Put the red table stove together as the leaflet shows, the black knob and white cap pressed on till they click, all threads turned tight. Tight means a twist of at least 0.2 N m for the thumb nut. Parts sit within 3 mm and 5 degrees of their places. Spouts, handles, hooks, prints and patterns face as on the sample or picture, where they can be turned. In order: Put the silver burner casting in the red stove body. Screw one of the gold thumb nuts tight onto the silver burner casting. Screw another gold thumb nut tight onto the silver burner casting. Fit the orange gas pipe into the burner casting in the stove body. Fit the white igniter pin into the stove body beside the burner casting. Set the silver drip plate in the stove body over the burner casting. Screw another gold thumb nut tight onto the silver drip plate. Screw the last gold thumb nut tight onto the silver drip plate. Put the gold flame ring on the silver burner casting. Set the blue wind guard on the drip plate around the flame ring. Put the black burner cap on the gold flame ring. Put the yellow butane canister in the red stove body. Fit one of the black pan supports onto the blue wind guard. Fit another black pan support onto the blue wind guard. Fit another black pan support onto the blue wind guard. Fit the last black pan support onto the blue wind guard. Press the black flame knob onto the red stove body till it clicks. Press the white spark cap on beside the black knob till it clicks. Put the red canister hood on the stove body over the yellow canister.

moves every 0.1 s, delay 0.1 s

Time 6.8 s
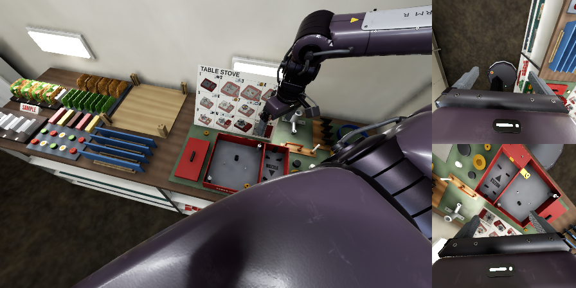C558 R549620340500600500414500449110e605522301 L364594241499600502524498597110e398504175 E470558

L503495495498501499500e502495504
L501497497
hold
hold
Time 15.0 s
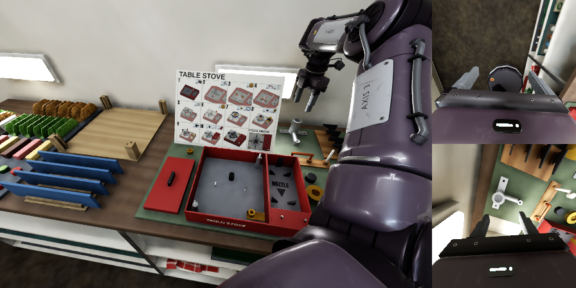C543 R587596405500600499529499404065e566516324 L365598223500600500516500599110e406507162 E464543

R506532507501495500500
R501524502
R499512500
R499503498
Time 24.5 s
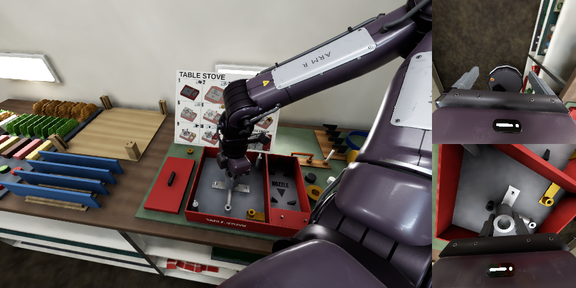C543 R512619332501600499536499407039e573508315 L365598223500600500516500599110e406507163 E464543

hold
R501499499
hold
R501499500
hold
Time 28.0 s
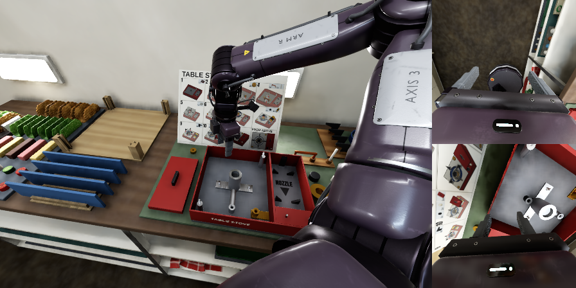C543 R506609357500600500536500407056e565509319 L364597223499600499516501599110e406507163 E464543

B521546500
B519541500
B514530500
B507515500
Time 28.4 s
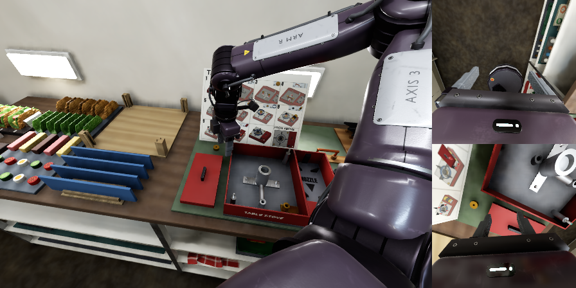C543 R508608357501600500536500407056e570509320 L366599223501600500516500599110e410507164 E464543

hold
hold
hold
hold
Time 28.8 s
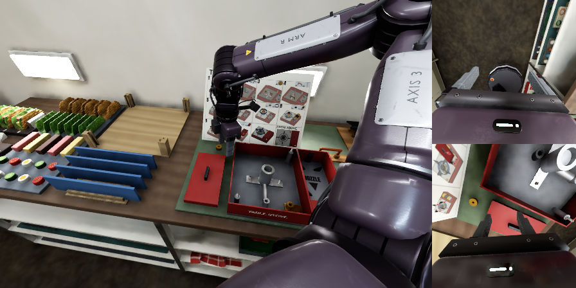C543 R507608357500600500536500407056e566509319 L365597223500600500516500599110e406507162 E464543

hold
hold
hold
hold
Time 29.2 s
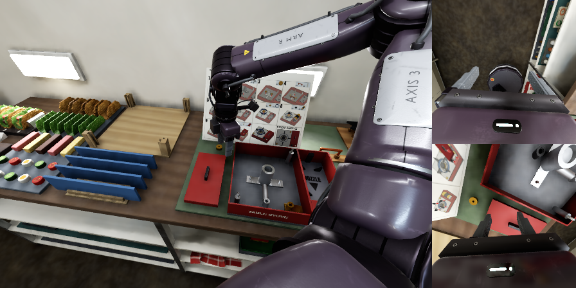C543 R507608357501600500536500407056e566509319 L365598223500600500516500599110e406507163 E464543

hold
R501500501
R499502508500497500500e495505506
R497505517500494500490e492511512
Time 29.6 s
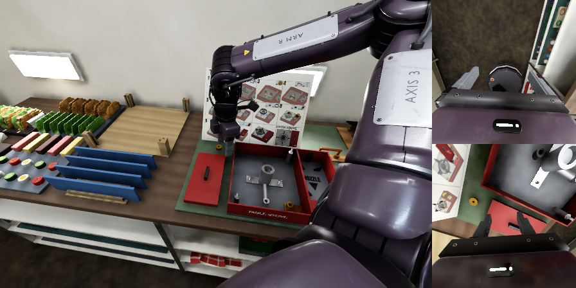C543 R507608358500600500536500407056e566509319 L365598223500600500516500599110e406507163 E464543

R494508531500491500500e485516518
R493512541500488500500e476516519
R493515543500487501500e472517518
R493515539501488501500e473516515
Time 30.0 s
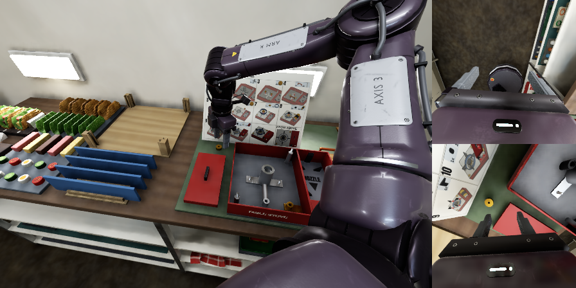C543 R504613372501600499550499414055e559515326 L365598223500600500516500599110e406507163 E464543

R496516525501492500500e480513511
R499517511
R501511503501499501500
hold
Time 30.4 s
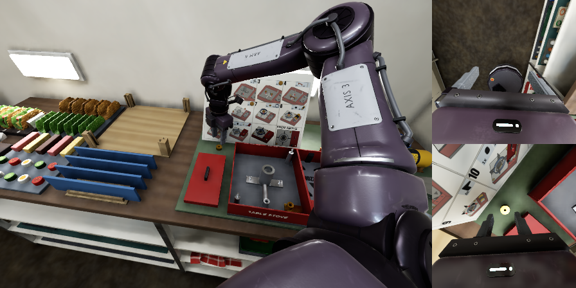C543 R502621382501600499558499419046e551521330 L365598223500600500516500599110e406507162 E464543

hold
hold
hold
hold
R501506499
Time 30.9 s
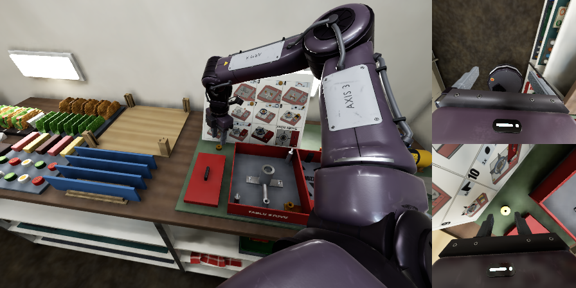C543 R502621382500600500559500419046e552521331 L365598223500600500516500599110e406507162 E464543

R501513497
R502519497
R502520498
R502517498500501499500
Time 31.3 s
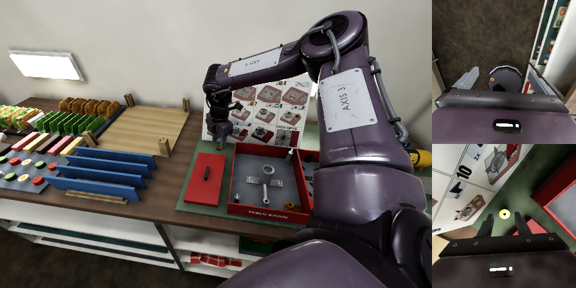C543 R503627381500600500559500419046e552524332 L365598223500600500516500599110e406507162 E464543

R501512499
R500506499500500500500
hold
hold
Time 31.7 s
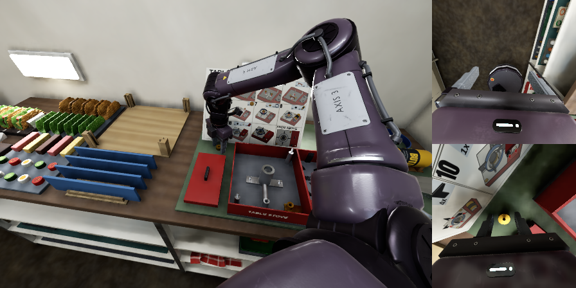C543 R503632381501600500558499419046e550526333 L365598223500600500516500599110e406507162 E464543

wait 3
R501499500500500500460
R501499500500500500460
R501500499500500500460
hold
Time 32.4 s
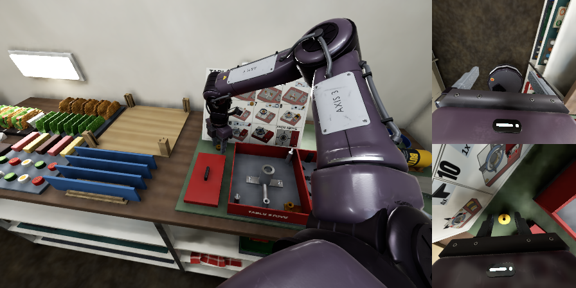C543 R503632381501600500558499419040e550526333 L365598223500600500516500599110e406507162 E464543

R501499499500500500467
hold
hold
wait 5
R500490500
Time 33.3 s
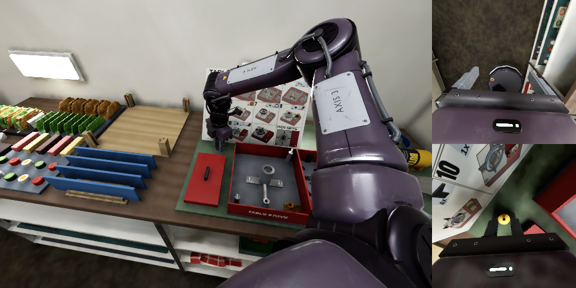C543 R503632381501600500558499419025e550526333 L365598223500600500516500599110e406507162 E464543

R501479499
R503469496
R505462492
R511463483
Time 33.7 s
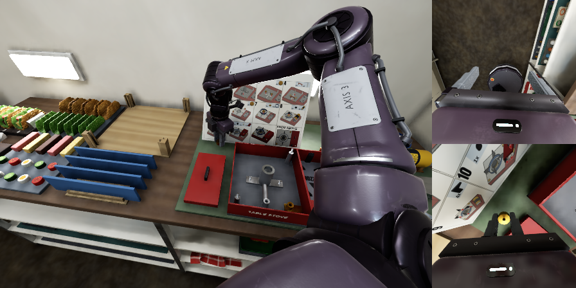C543 R503622380500600500558500419025e552522331 L365598223500600500516500599110e406507162 E464543

R518468473
R524477464
R527484459
R528487456
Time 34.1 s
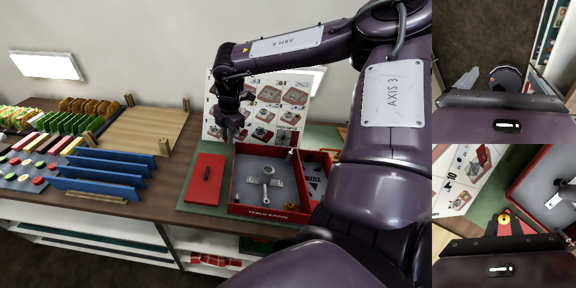C543 R510610370500600500558500419025e565515324 L365598223500600500516500599110e406507162 E464543

R528488456500500500500e540500476
R528489456500499500500e534492470
R528490457e528488466
R523499464e523497475
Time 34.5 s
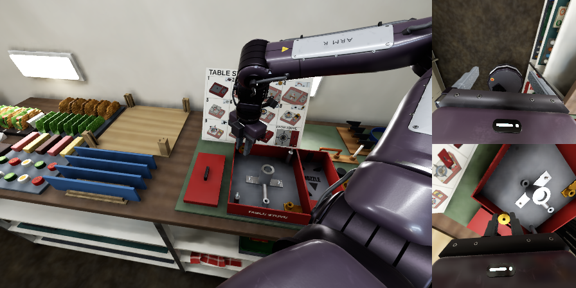C543 R523604349500600501559501419025e583515313 L365598223500600500516500599110e406507163 E464543

R517512474e517508489
R510527487
R504536496
R501533499
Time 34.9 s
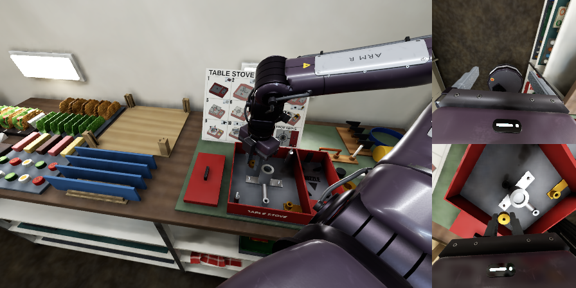C543 R529612340500600500559500419025e591517307 L365598223500600500516500599110e405507163 E464543

R500524499
R501512498
hold
hold
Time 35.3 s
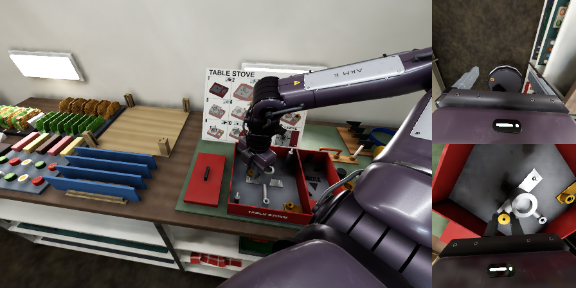C543 R529621339500600500559500419025e591521311 L365598223500600500516500599110e406507163 E464543

hold
hold
R500502500
R500504500499501500500
R500504500
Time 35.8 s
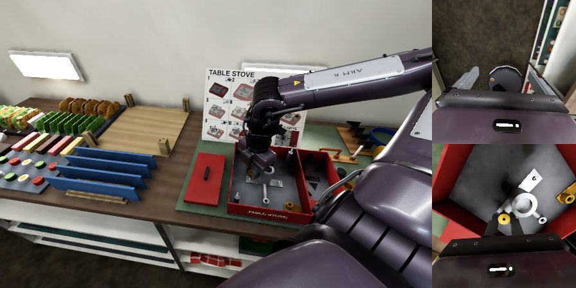C543 R529621339500600500559500419025e591521311 L365598223500600500516500599110e406507163 E464543

R500504500
R501505499
R501505499
R501505499
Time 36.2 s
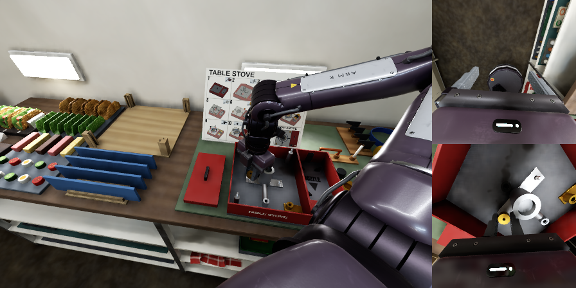C543 R529624339500600499558499419025e590522312 L365598223500600500516500599110e406507163 E464543

R501505500
R501505500
R501505499
R501504499
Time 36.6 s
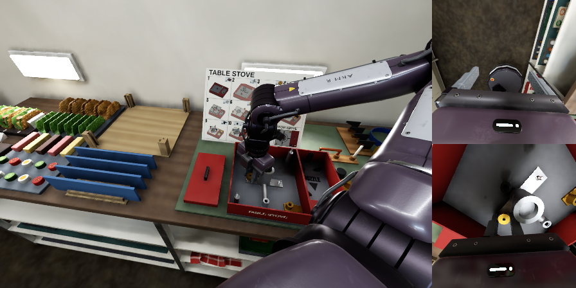C543 R529626340500600499558499419025e589523314 L365598223500600500516500599110e406507163 E464543

R501499499
hold
hold
hold
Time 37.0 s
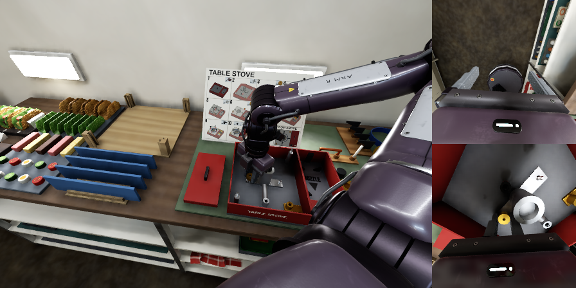C543 R529627339500600499558499419025e590523313 L365598223500600500516500599110e406507163 E464543

hold
hold
R500499500500522499500
R500499500500545499500
R500499500500553500500
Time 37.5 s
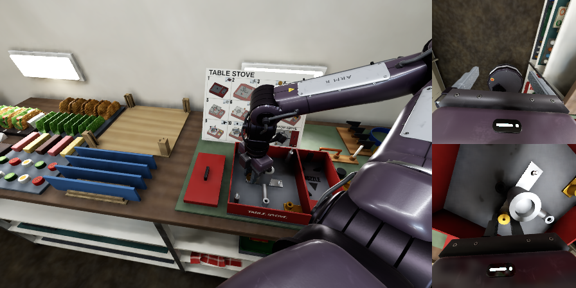C543 R529627340501600499538499408025e590524314 L365598223500600500516500599110e406507163 E464543

R501499500500553500500
R501499500501553499500
R501499500501553499500
R500499500500553500500e498499501
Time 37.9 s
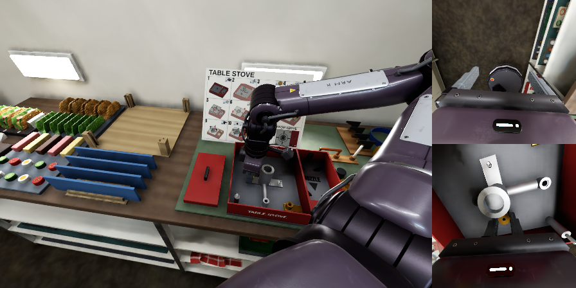C543 R529627340501600499459500409025e592529315 L365598223500600500516500599110e406507163 E464543

R500499500501549500510e496492500
R500499499501530500506
R501499499500505500500
R501499499500477500500
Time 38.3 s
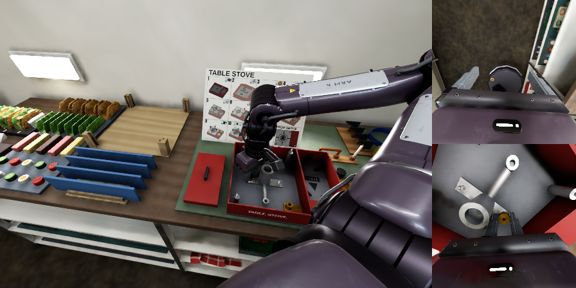C543 R529627340500600499417500444025e592529315 L365598223500600500516500599110e406507163 E464543

R501499499500456500500
R500499499500448500500
R501500499500447500500
R501500499499446501500e492487498
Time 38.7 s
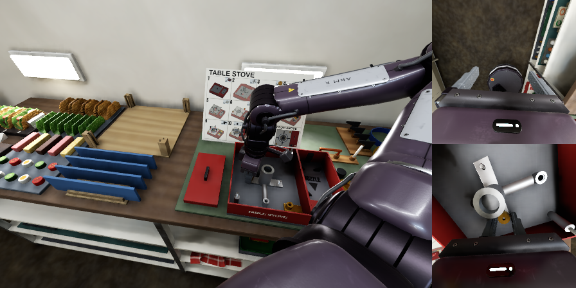C543 R529627340501600500467500405031e590525314 L365598223500600500516500599110e406507163 E464543

R501499499499446501500
R501499500500446501500
R501499499500450500489
R501500499500468500500
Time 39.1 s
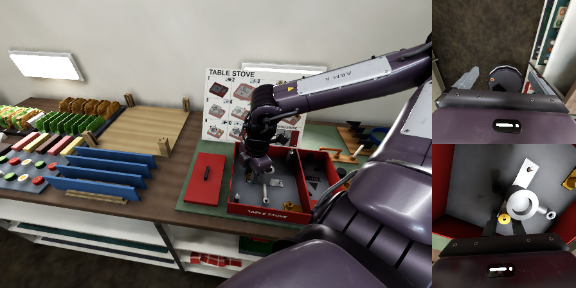C543 R529626340500600499547499412031e588520313 L365598223500600500516500599110e406507163 E464543

R500500499500492500500
R501499500501521500500
R501499500501544500500
R501500500500553500500e505510503
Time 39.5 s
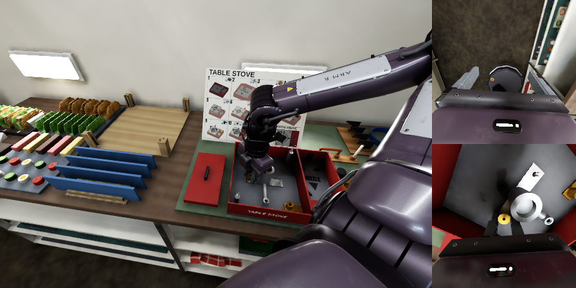C543 R529626339501600500542499409025e587519313 L365598223500600500516500599110e406507163 E464543

R501500500500554500500
R501499500501555500500
R501499500500555500500
R501499499500555499500
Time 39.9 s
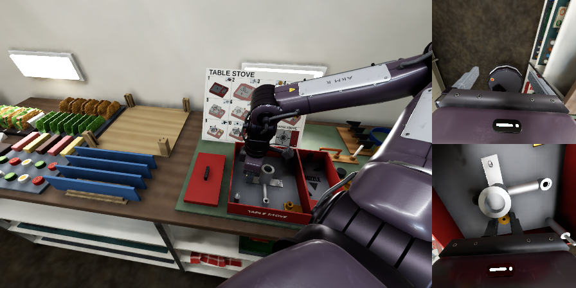C543 R529626340500600499461499408025e590525314 L365598223500600500516500599110e406507163 E464543

R501499499500551499510
R501499499500531500506
R500499499501505500500
R501499499500477500500
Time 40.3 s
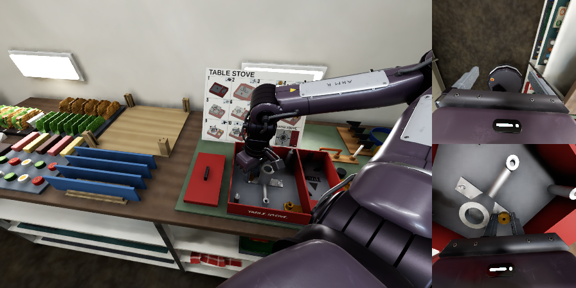C543 R529626339501600499417500444027e592529314 L365598223500600500516500599110e406507163 E464543

R501500499500456500500e494488500
R501500500500448501500
R501500499500447501500
R501499499500447500500
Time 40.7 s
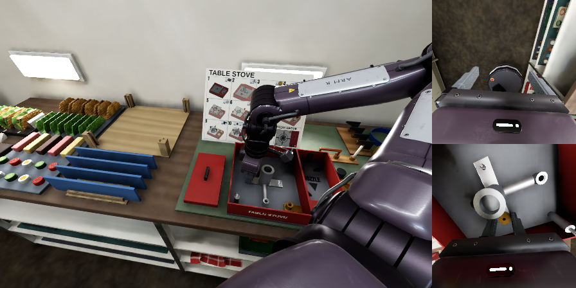C543 R529627340500600499467500405031e591525314 L365598223500600500516500599110e406507163 E464543

R500499499500446500500
R500499499499446500500e490486499
R501499499499450500489
R501499499500468501500
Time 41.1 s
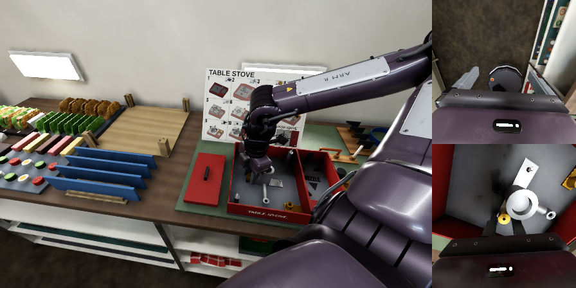C543 R529626340501600499546499411031e588520313 L365598223500600500516500599110e406507163 E464543

R501500500500492501500
R501500500501521500500
R501500500501544500500
R501500500500553500494e504509503
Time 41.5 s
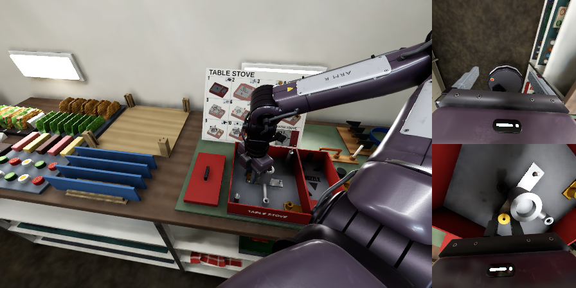C543 R529626340501600500542499409025e587519313 L365598223500600500516500599110e406507163 E464543

R501500500500554500500
R501500500500555499500
R501500499500555499500
R501500499501555500500
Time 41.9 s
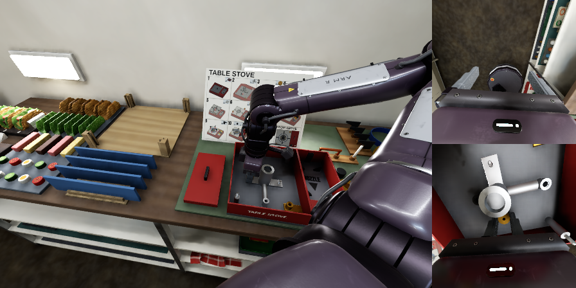C543 R529627340501600499461499408025e590524314 L365598223500600500516500599110e406507163 E464543

R501500499501551500510
R501500499500531500506
R501500499500509500500
hold
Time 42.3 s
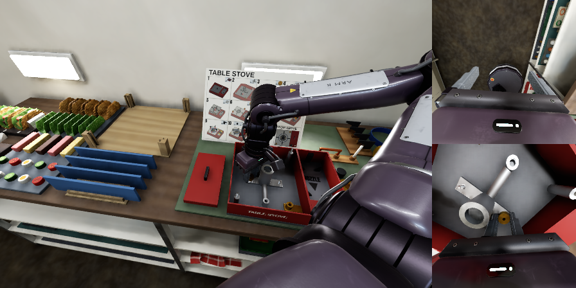C543 R529627340500600499417500445025e592529314 L365598223500600500516500599110e406507163 E464543

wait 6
R501499499
hold
hold
R500499499500477500500
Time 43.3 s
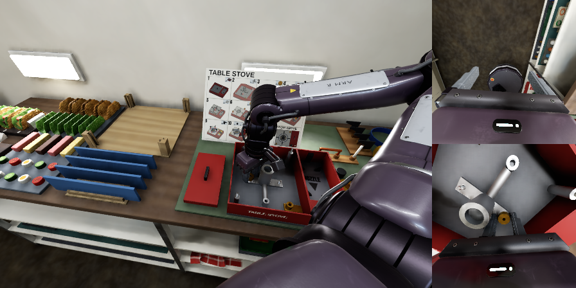C543 R529627339500600499417500444031e592529314 L365598223500600500516500599110e406507163 E464543

R500499499500455500500
R501499499500447500500
R501499499500446501500e492486498
R501499499499446501500
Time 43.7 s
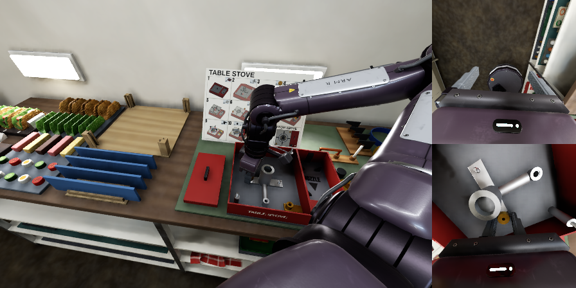C543 R529627339501600499458500409031e591526314 L365598223500600500516500599110e406507163 E464543

R501499500500447500500
R501500500500447500500
R501500499500450500489
R501499499500468501500
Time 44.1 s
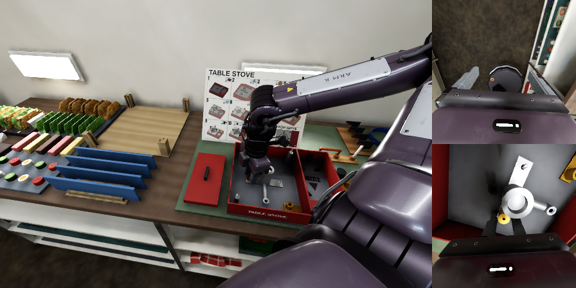C543 R529627339501600499538499407031e588520313 L365598223500600500516500599110e406507163 E464543

R501499499500491501500
R500500500500520500500
R501500499500544499500
R501500499500554500500
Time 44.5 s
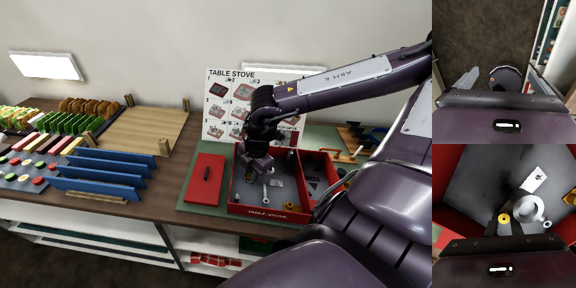C543 R529626339501600499551499414025e587519313 L365598223500600500516500599110e406507163 E464543

R501500499500555500494
R501500499500555500500e503508502
R501500499500555500500
R501500499500555499500
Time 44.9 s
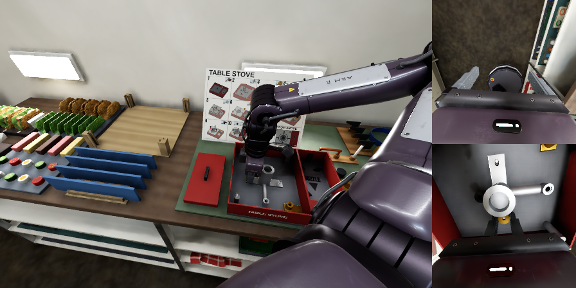C543 R529626339500600499471499404025e590524314 L365598223500600500516500599110e406507163 E464543

R501500499500551499510
R501500499500531500506
R501500499501506500500
R501500499501477500500
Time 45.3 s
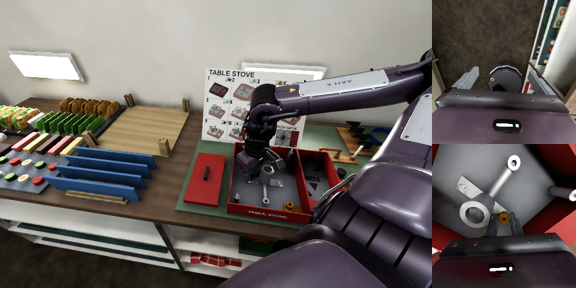C543 R529627339500600499417500444027e592529314 L365598223500600500516500599110e406507163 E464543

R500499499500456500500
R500499499499448500500
R501499499499446500500
R501499499500446501500
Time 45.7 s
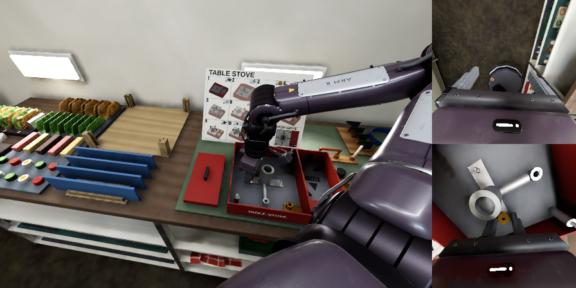C543 R529627339501600499458500409031e590525314 L365598223500600500516500599110e406507163 E464543

R501499499500447501500
R501499500500446501500e491486498
R501500500500450500489
R500500499500468500500
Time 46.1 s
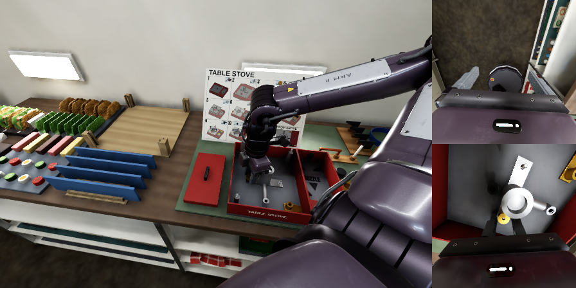C543 R529626339501600499538499407031e588520313 L365598223500600500516500599110e406507163 E464543

R500500499500491500500
R501499499500521500500
R501499500501544500500
R501499499501553500500
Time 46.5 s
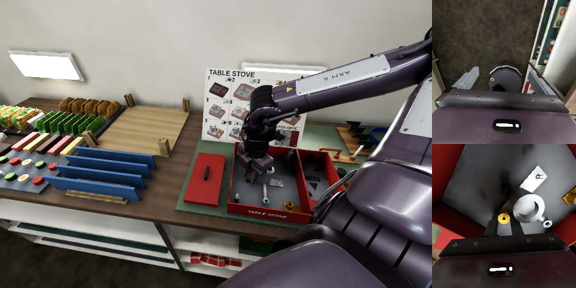C543 R529627339501600499551499414025e587519313 L365598223500600500516500599110e406507163 E464543

R502499499500555500494
R502499499500555500500
R502499499500555499500e502507503
R501499498500555499500
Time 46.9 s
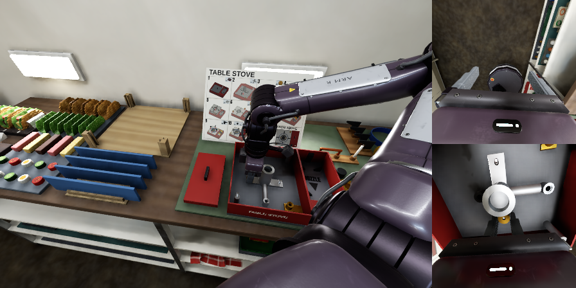C543 R529627339500600499471499404025e591525314 L365598223500600500516500599110e406507163 E464543

R501499498500551499510
R501499498500531500506
R501499498500505500500
R501499498500477500500
